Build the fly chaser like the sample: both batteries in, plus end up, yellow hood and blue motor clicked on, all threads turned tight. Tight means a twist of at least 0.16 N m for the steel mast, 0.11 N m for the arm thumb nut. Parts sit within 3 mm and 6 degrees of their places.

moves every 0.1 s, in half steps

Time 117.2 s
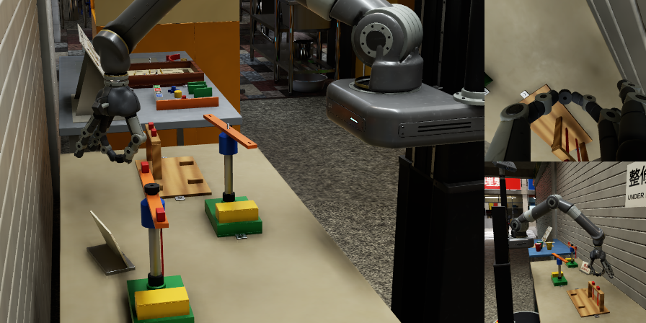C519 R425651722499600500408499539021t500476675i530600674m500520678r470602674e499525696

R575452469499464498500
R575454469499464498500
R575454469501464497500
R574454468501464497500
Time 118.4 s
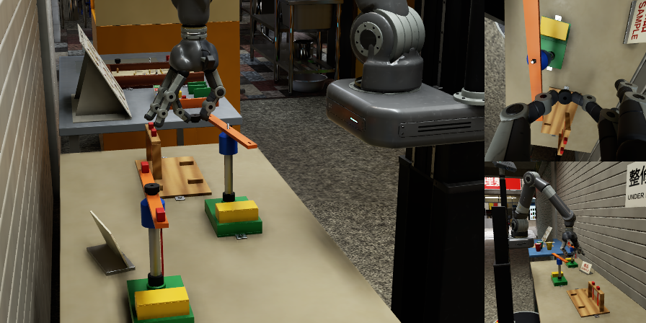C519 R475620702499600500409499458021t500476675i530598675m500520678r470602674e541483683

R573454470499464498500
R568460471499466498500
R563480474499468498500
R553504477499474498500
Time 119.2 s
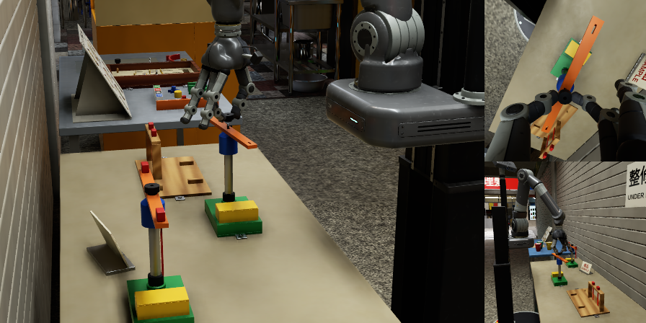C519 R492619695500600500426500433021t500476675i530598675m500520678r470602674e555476672

hold
hold
hold
hold
R499502498
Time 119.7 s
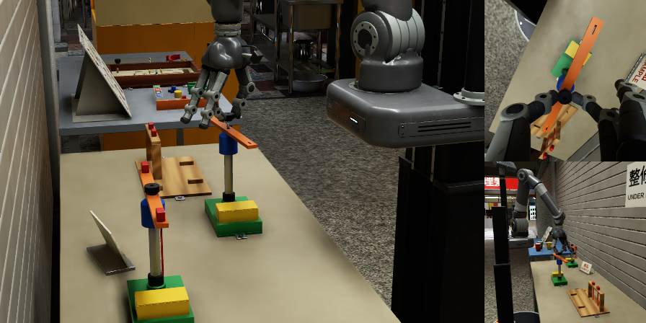C519 R492618695500600500426500433021t500476675i530598675m500520678r470602674e554476672

R499504498
R500506500
R500508500
R500510500
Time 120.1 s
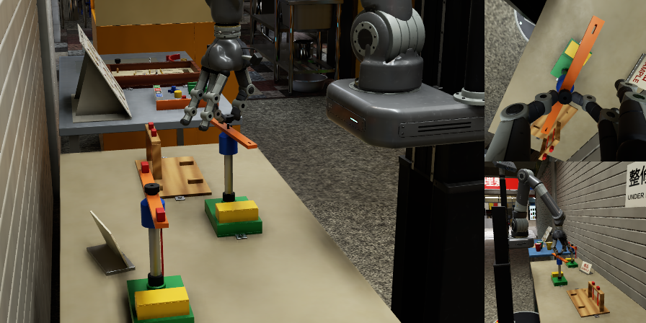C519 R492620695500600500426500433021t500476675i530598675m500520678r470602674e554476673

R500512500
R500510500
R500508500
hold
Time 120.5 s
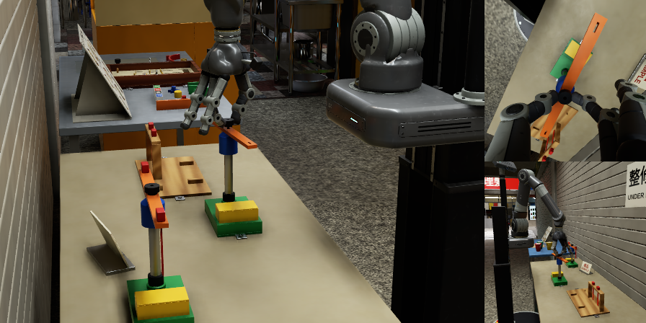C519 R492622695500600500426500433021t500476675i530598675m500520678r470602674e552477675

hold
hold
hold
R500498500500544500500t500513496i500501499m500480492
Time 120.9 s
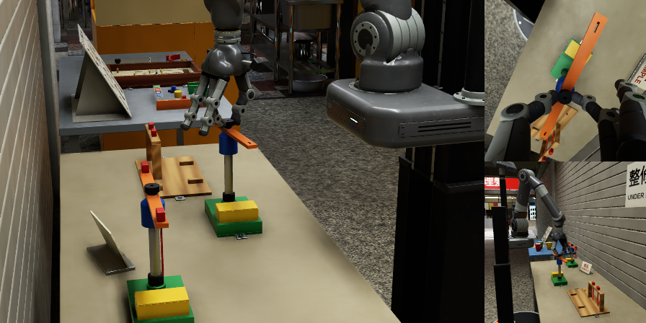C519 R492622695500600500426500433021t500476675i530598675m500520678r470602674e552477675

R500498500500588500500t500519493m500471487r500507496e499498494
R500498500500604500500t500520492m500470486
R500498500500604500500i500498500r500506496
R500498500500604500500i500497501m500469486
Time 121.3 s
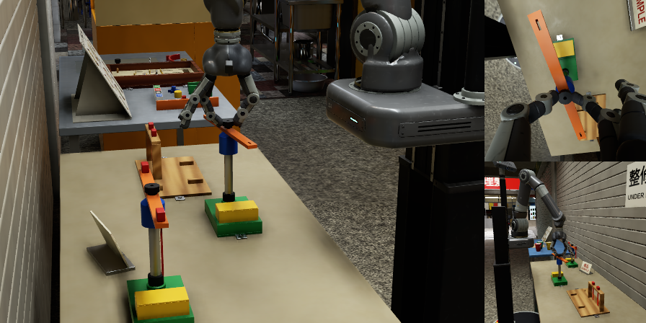C519 R492622695500600500400500510020t500477675i530597675m500520677r470606672e551477673

R502498499500604500500
R502498499500602500500i500498501r500503498
R502498499500600500500
R502498499500598500500
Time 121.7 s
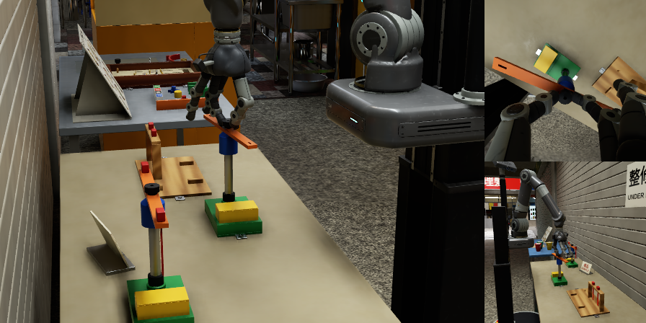C519 R492622695500600500437500577020t500477675i530595676m500520678r470605672e550476670

R502498499500598500500
R502498499500598500500
R502498499500598500500
R502498499500598500500e501500497
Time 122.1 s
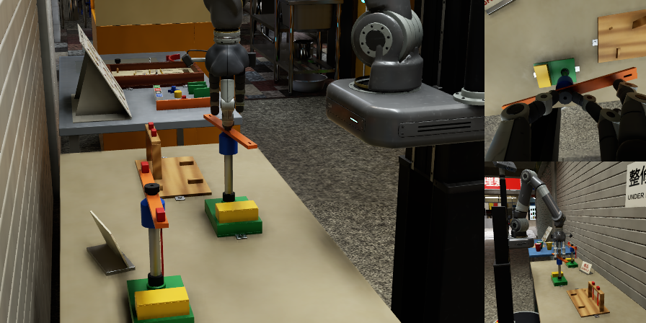C519 R492622695500600500507500600020t500477675i530595676m500520678r470605672e548476668

R503498498498598501500
R503498498498600501500
R501498497500600500500
R501498497499600498500
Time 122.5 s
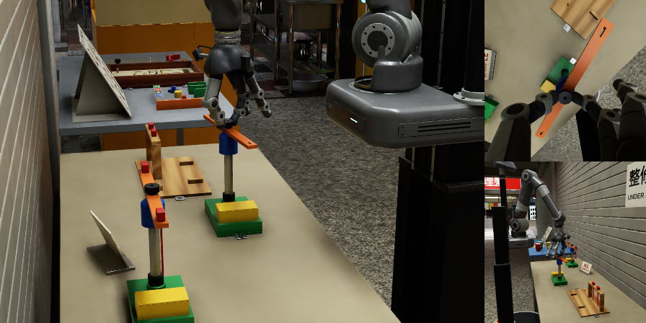C519 R492622695500600500575500566020t500477675i530595676m500520678r470605672e548476667

R503498496498598501500
R501498497500598500500
R501498497500598500500
R501498497500598500500
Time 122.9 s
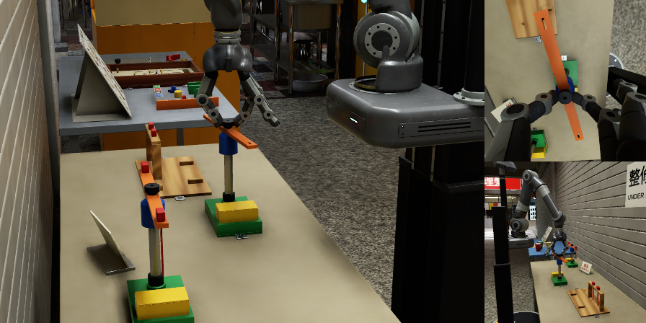C519 R492622695500600500600500497020t500477675i530595676m500520678r470605672e546476664

R501498497500600500500
R501498497500588500500
R501498497500558500500
R501498497500532500500
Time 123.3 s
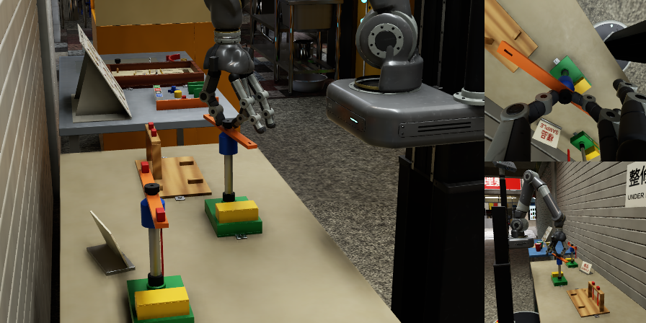C519 R492622695500600500583500444020t500477675i530595676m500520678r470605672e545476662

R501498497500520500500e494500481
R501498497500518500500e487502468
R500498496500518500500e486502467
R501498497500520500500e484504468
